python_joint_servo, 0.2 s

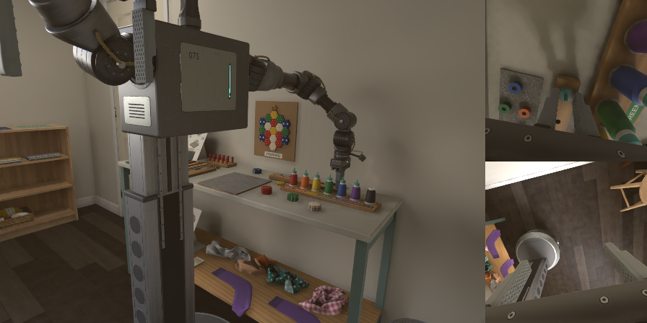R joints -18 134 22 108 -72 39 130, 427 -467 1249, 0 0 -100, 0 -100 0, 110. L joints 64 88 -104 88 -50 1 90, 283 671 844, 0 0 -100, 0 -100 0, 21. Torso joints 818. Base. Camera 721 -604 1226, -60 77 -22, 79 62 2
right.servo_j([-0.316, 2.347, 0.387, 1.887, -1.262, 0.672, 2.276])
right.gripper.move(0.110)
left.servo_j([1.115, 1.539, -1.809, 1.531, -0.879, 0.015, 1.567])
left.gripper.move(0.021)
torso.move(0.818)
base.move(0.000, 0.000, 0.000)

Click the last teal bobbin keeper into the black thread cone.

right.servo_j([-0.318, 2.348, 0.387, 1.886, -1.261, 0.672, 2.277])
left.servo_j([1.115, 1.538, -1.809, 1.529, -0.877, 0.015, 1.566])
